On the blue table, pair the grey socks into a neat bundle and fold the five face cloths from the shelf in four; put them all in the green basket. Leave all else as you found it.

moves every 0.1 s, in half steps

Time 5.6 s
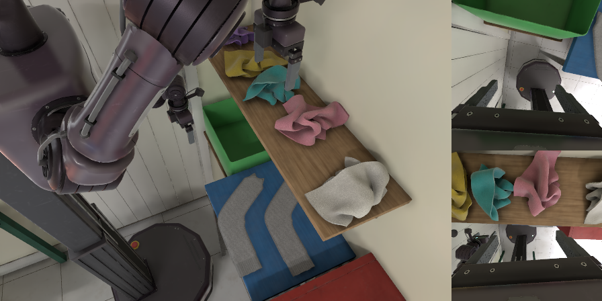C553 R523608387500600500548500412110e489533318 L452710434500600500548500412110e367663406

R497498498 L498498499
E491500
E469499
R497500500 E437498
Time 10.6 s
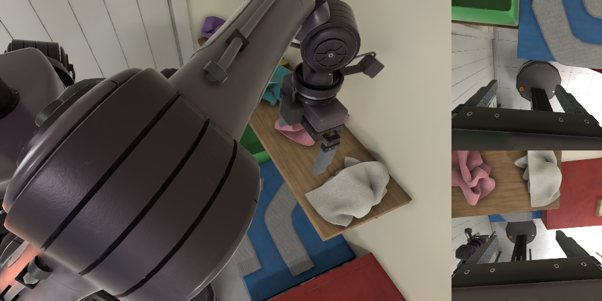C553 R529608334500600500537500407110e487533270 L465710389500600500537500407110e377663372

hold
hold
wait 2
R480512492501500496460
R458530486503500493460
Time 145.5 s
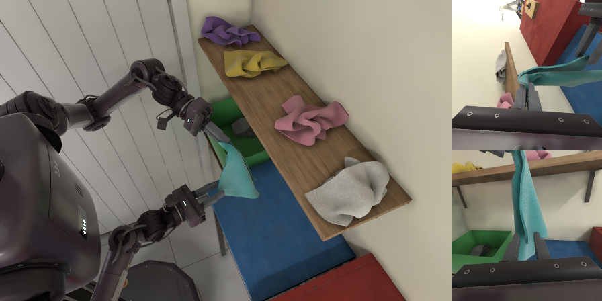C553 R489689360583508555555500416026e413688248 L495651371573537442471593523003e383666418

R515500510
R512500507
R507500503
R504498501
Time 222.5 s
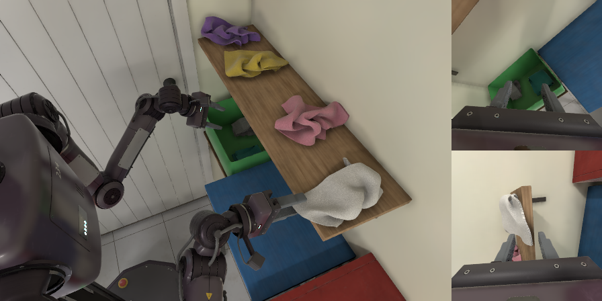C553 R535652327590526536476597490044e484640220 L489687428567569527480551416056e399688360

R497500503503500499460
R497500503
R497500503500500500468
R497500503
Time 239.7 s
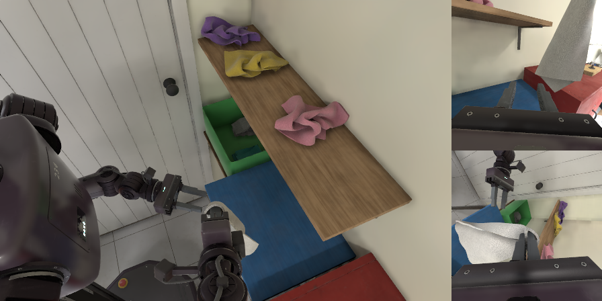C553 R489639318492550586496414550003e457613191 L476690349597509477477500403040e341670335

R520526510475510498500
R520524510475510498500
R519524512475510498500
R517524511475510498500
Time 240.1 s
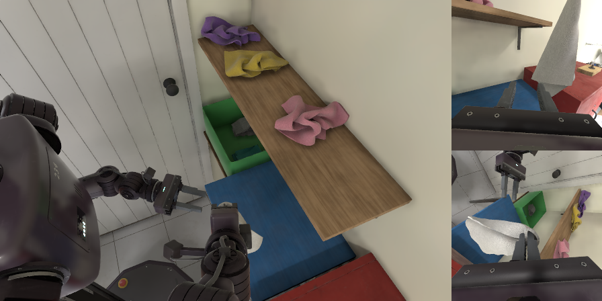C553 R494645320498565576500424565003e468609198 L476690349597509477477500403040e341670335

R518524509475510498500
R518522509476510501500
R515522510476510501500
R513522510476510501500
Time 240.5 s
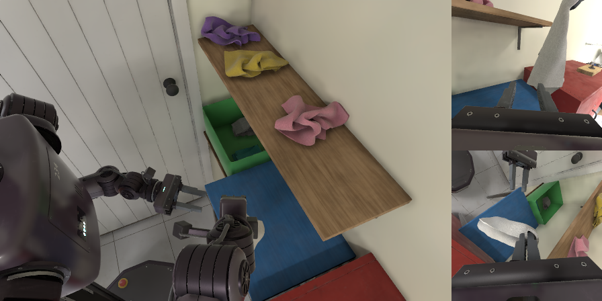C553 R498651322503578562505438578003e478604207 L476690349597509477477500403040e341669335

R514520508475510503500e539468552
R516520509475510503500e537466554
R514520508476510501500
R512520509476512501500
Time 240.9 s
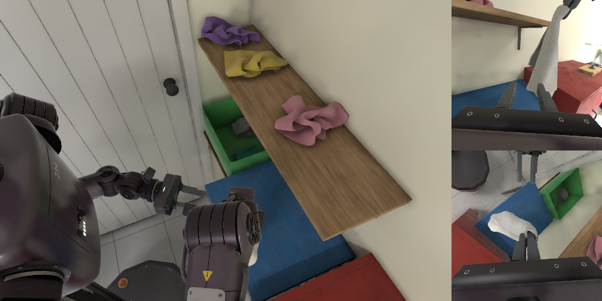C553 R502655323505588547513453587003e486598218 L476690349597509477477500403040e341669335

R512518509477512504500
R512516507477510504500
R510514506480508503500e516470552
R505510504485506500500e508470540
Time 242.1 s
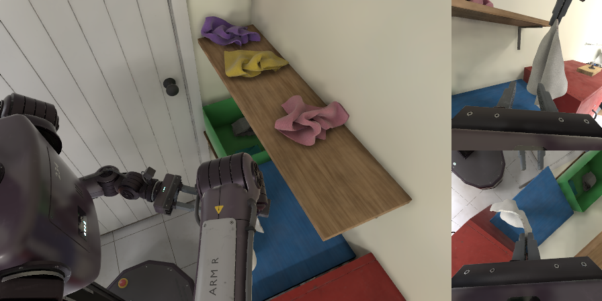C553 R506660325506596527523472593003e491590234 L476690349597509477477500403040e341670335

hold
hold
hold
hold
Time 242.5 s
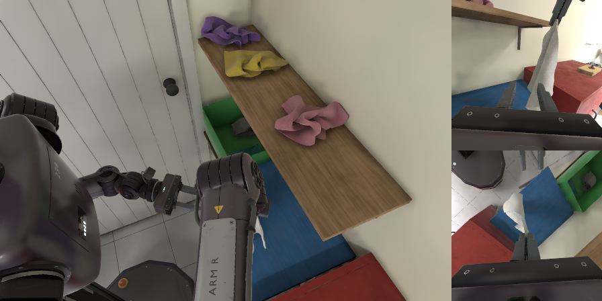C553 R506660325506596527522472593003e491590234 L476690349597509477477500403040e341670335

hold
hold
hold
hold
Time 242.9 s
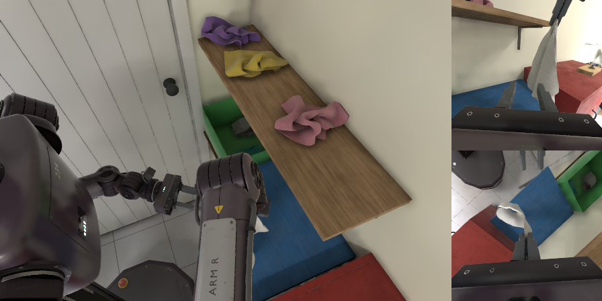C553 R506660325506596527522472593003e491590234 L476690349597509477477500403040e341670335

hold
hold
hold
hold
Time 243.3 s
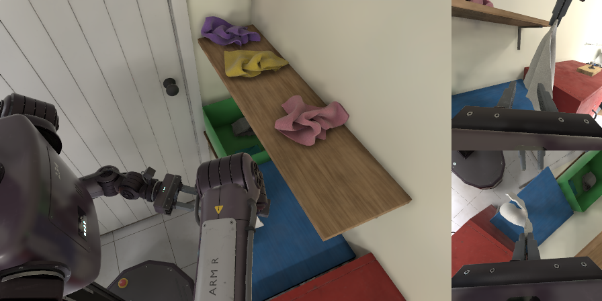C553 R506660325506596527522472593003e491590234 L476690349597509477477500403040e341670335

hold
hold
hold
hold
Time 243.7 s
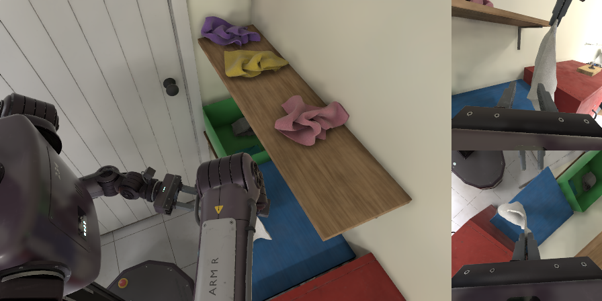C553 R506660325506596527522472593003e491590234 L476690349597509477477500403040e341670335

hold
hold
hold
hold
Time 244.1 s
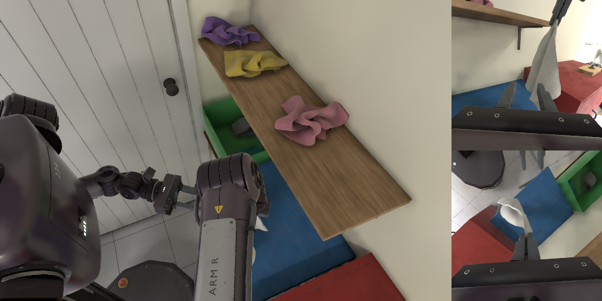C553 R506660325506596527522472593003e491590234 L476690349597509477477500403040e341670335

hold
hold
hold
hold
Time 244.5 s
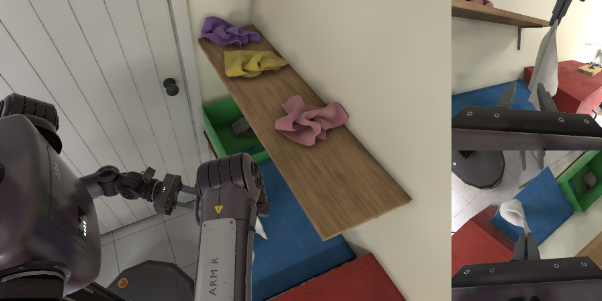C553 R506660325506596527522472593003e491590234 L476690349597509477477500403040e341670335

hold
hold
hold
hold
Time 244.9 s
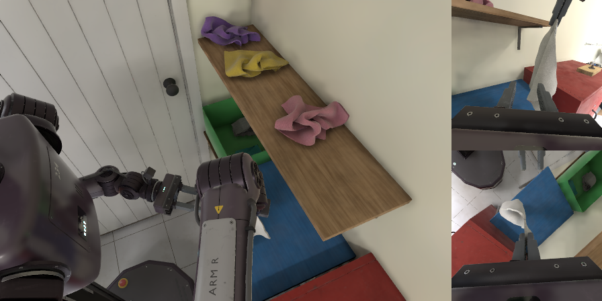C553 R506660325506596527522472593003e491590234 L476690349597509477477500403040e341670335

hold
hold
hold
hold
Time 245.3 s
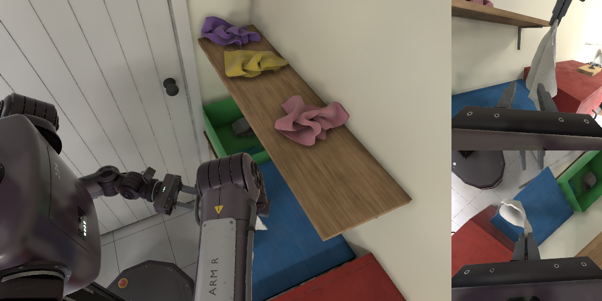C553 R506660325506596527522472593003e491590234 L476690349597509477477500403040e341670335

hold
hold
hold
hold
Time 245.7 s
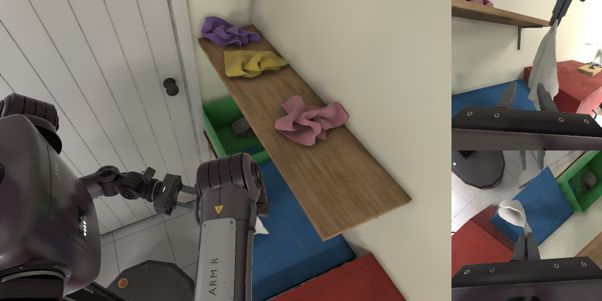C553 R506660325506596527522472593003e491590234 L476690349597509477477500403040e341670335

hold
hold
hold
hold
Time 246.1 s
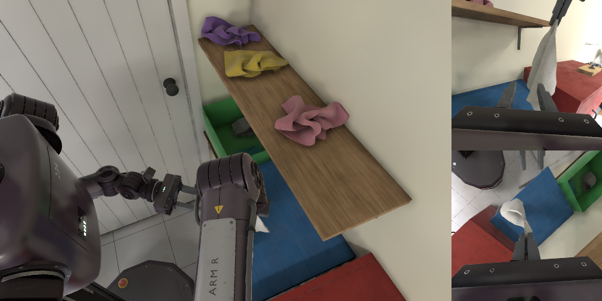C553 R506660325506596527522472593003e491590234 L476690349597509477477500403040e341670335

hold
hold
hold
hold
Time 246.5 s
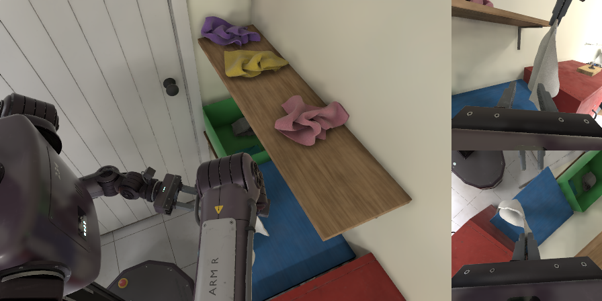C553 R506660325506596527522472593003e491590234 L476690349597509477477500403040e341670335

hold
hold
hold
hold
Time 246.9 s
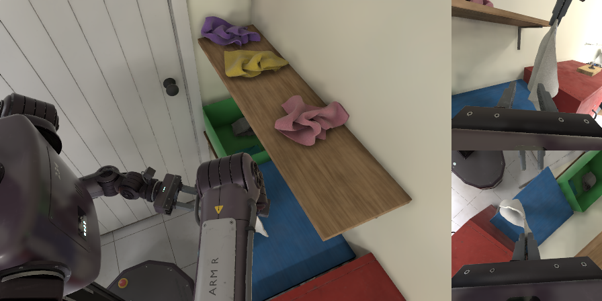C553 R506660325506596527522472593003e491590234 L476690349597509477477500403040e341670335

hold
hold
hold
hold
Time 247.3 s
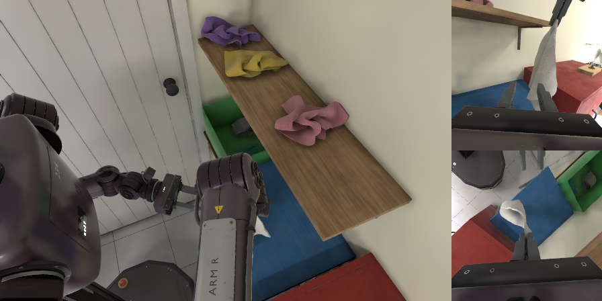C553 R506660325506596527522472593003e491590234 L476690349597509477477500403040e341670335

hold
hold
hold
hold
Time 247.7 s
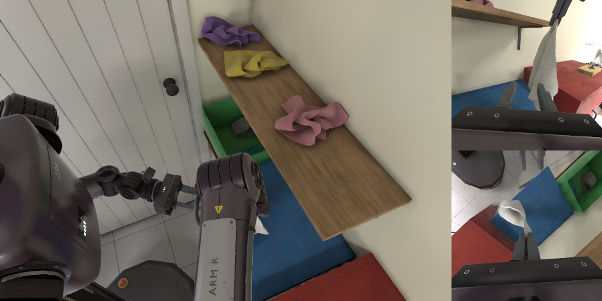C553 R506660325506596527522472593003e491590234 L476690349597509477477500403040e341670335

hold
hold
hold
hold
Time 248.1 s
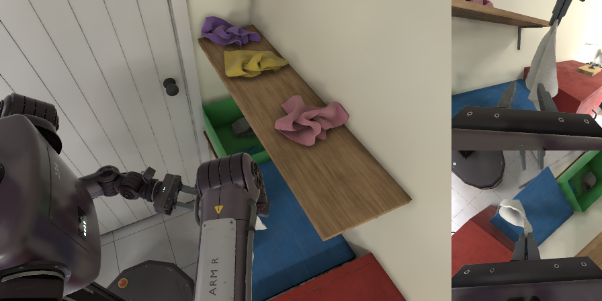C553 R506660325506596527522472593003e491590234 L476690349597509477477500403040e341670335

hold
hold
hold
hold
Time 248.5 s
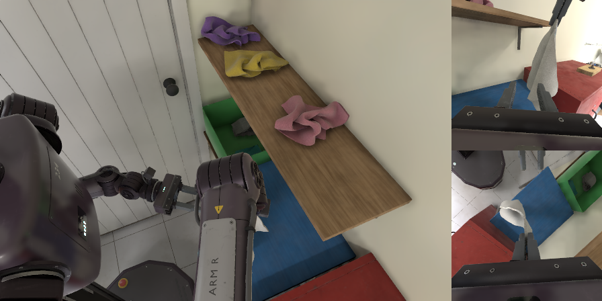C553 R506660325506596527522472593003e491590234 L476690349597509477477500403040e341670335

hold
hold
hold
hold
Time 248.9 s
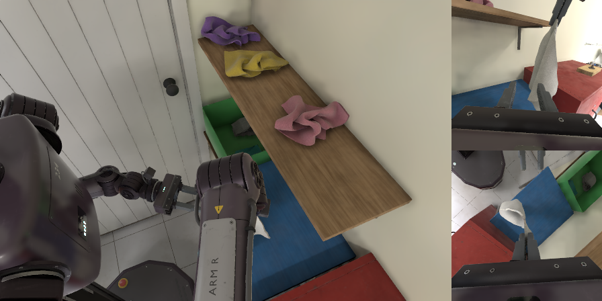C553 R506660325506596527522472593003e491590234 L476690349597509477477500403040e341670335

hold
hold
hold
hold
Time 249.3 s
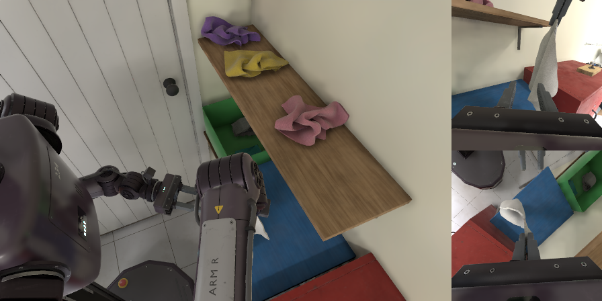C553 R506660325506596527522472593003e491590234 L476690349597509477477500403040e341670335

hold
hold
hold
hold
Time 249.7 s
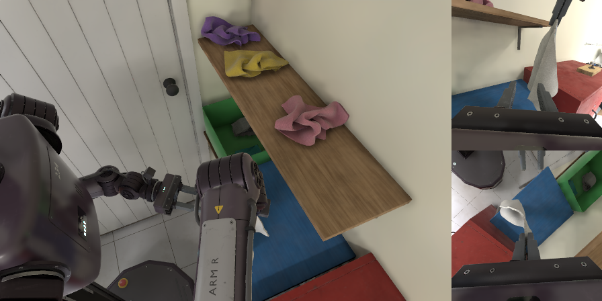C553 R506660325506596527522472593003e491590234 L476690349597509477477500403040e341670335

hold
hold
hold
hold
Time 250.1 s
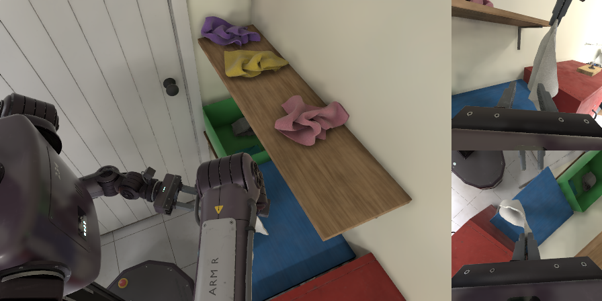C553 R506660325506596527522472593003e491590234 L476690349597509477477500403040e341670335

hold
hold
hold
hold
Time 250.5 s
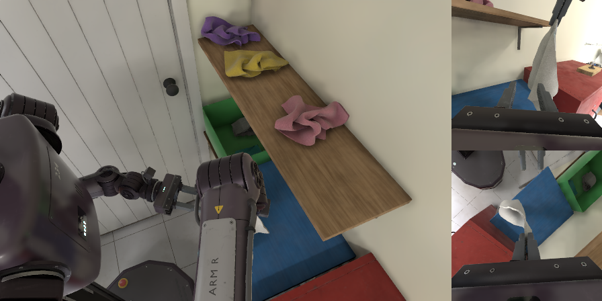C553 R506660325506596527522472593003e491590234 L476690349597509477477500403040e341670335

hold
hold
hold
hold
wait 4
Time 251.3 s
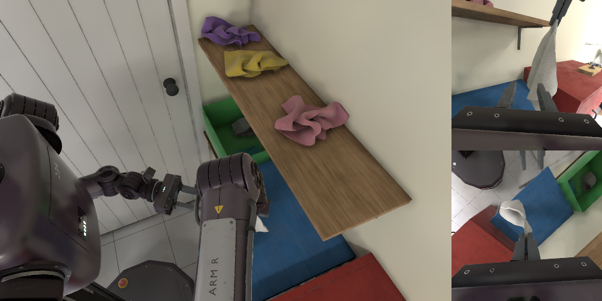C553 R506660325506596527522472593003e491590234 L476690349597509477477500403040e341670335

hold
hold
hold
hold
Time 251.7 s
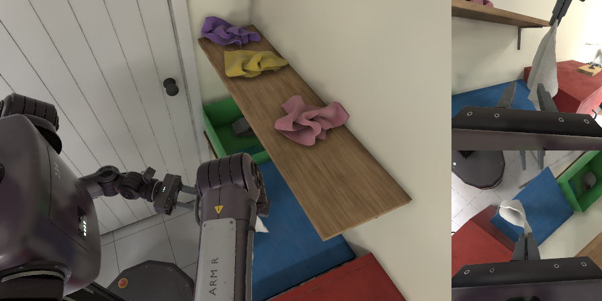C553 R506660325506596527522472593003e491590234 L476690349597509477477500403040e341670335

hold
hold
hold
hold
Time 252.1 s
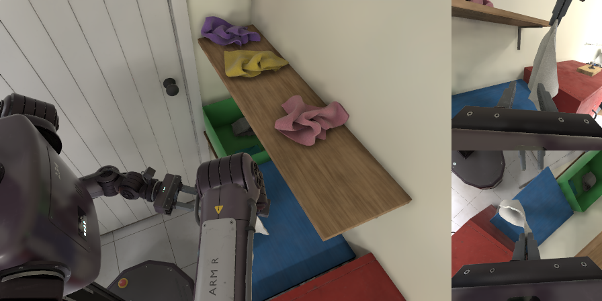C553 R506660325506596527522472593003e491590234 L476690349597509477477500403040e341670335

hold
hold
hold
hold
hold
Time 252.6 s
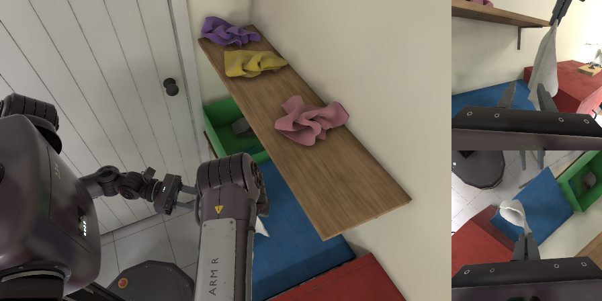C553 R506660325506596527522472593003e491590234 L476690349597509477477500403040e341670335

hold
hold
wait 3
R497498501503502499500
R499496502508504497500
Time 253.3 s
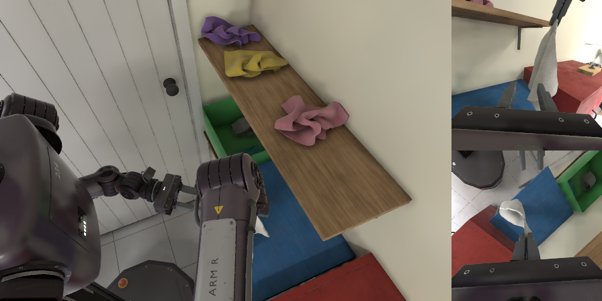C553 R506660326507596528523472593003e491590234 L476690349597509477477500403040e341670335

R501494503511506494500
R501494503514506493500
R501494503516506493500
R501494503517506494500
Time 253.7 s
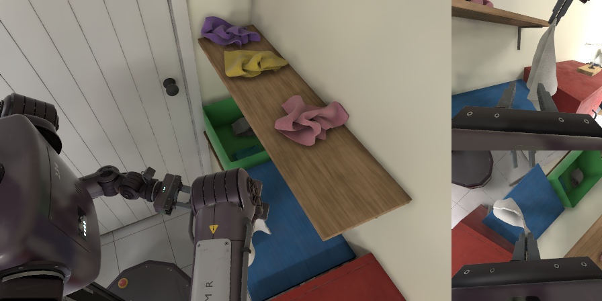C553 R507659326513592537525461589003e490593228 L476690349597509477477500403040e341670335

R502494505518508492500
R502492505518508492500
R502492505518506492500
R501492503518506492500
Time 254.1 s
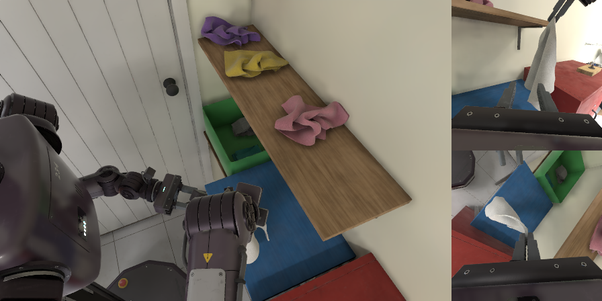C553 R508658327520585548527448581003e487597220 L476690349597509477477500403040e341670335

R501492503516506493500
R503492503516508493500
R502492505518508492500
R500492504518506492500
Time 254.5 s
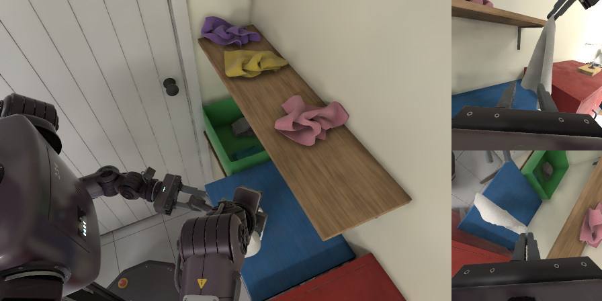C553 R509657328527578557528437572003e484601214 L476690349597509477477500403040e341670335

R501492503516506491500
R501492503516506491500
R502492505518506492500
R502490505518506492500
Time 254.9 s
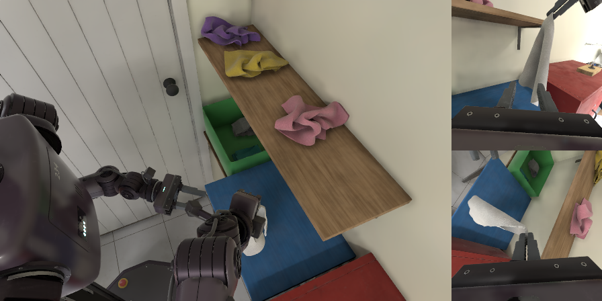C553 R511655328534568565527427562003e480605209 L476690349597509477477500403040e341670335

R501492503517506494500
R501490503517508494500
R501490503516508491500
R500490504516506491500
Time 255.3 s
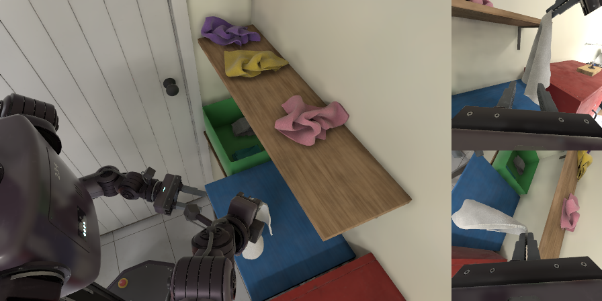C553 R512653328542557571526418551003e476608205 L476690349597509477477500403040e341670335

R501492503516506491500
R501492503518506492500
R501492503516506493500
R499492502513506494500
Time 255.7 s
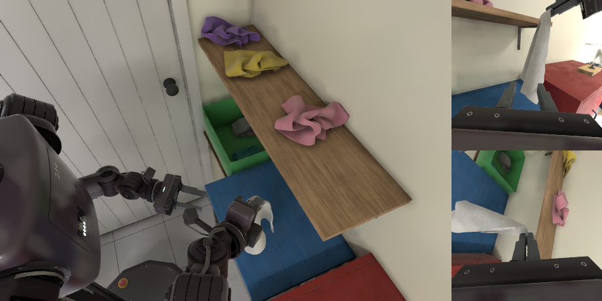C553 R512652329548546575524411540003e473612201 L476690349597509477477500403040e341670335

R499494502510504496500
R499494502508502497500
R499496502505502498500
hold
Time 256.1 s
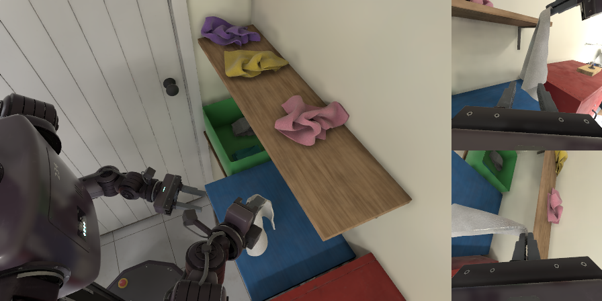C553 R513651329551541576523409534003e471613200 L476690349597509477477500403040e341670335

hold
hold
hold
hold
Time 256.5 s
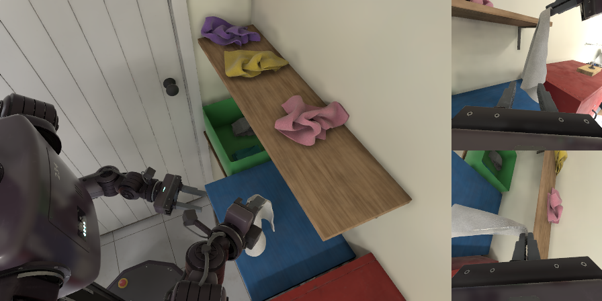C553 R513651329551541576523409534003e471613200 L476690349597509477477500403040e341670335

R495496502
hold
hold
hold
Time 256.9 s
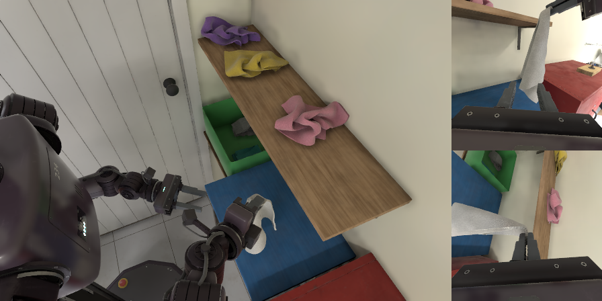C553 R513651329551541576523409534003e472613200 L476690349597509477477500403040e341670335

hold
hold
hold
hold
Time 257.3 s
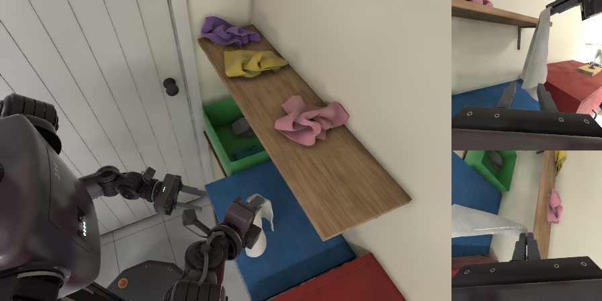C553 R513651329551541576523409534003e472613200 L476690349597509477477500403040e341670335

hold
hold
hold
hold
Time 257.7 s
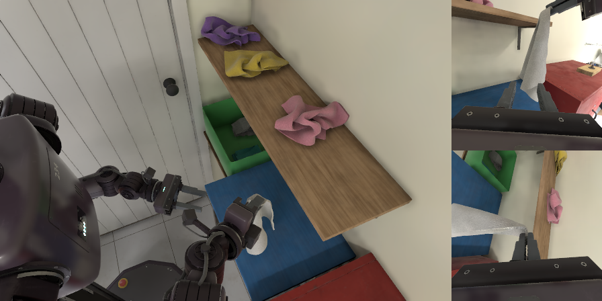C553 R513651329551541576523409534003e472613200 L476690349597509477477500403040e341670335

hold
hold
hold
hold
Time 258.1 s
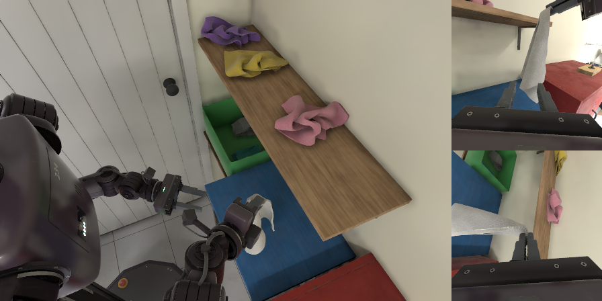C553 R513651329551541576523409534003e472613200 L476690349597509477477500403040e341670335

hold
hold
hold
hold
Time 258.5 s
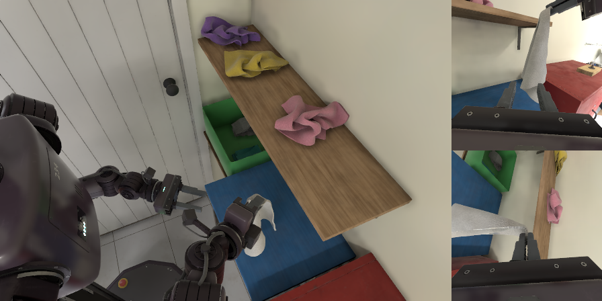C553 R513651329551541576523409534003e472613200 L476690349597509477477500403040e341670335

hold
hold
hold
hold
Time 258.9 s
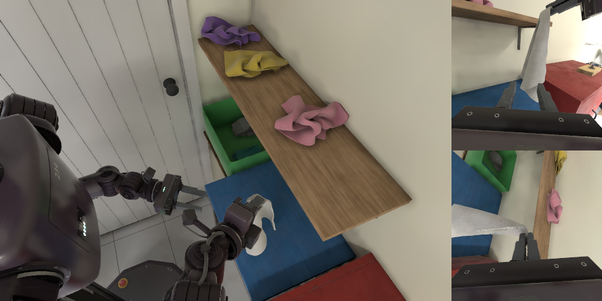C553 R513651329551541576523409534003e472613200 L476690349597509477477500403040e341670335

hold
hold
hold
hold
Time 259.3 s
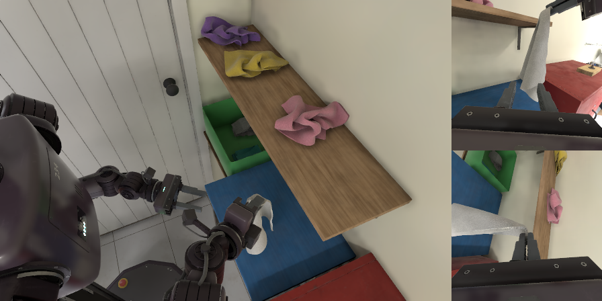C553 R513651329551541576523409534003e472613200 L476690349597509477477500403040e341670335

hold
hold
hold
hold
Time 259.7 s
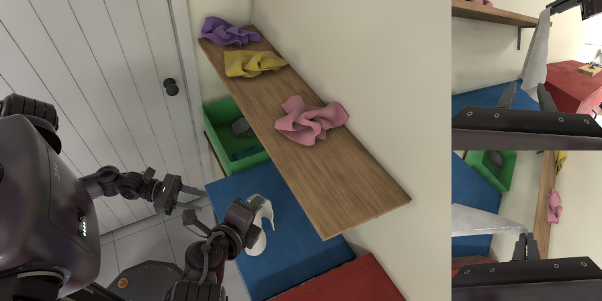C553 R513651329551541576523409534003e472613200 L476690349597509477477500403040e341670335

hold
hold
hold
hold
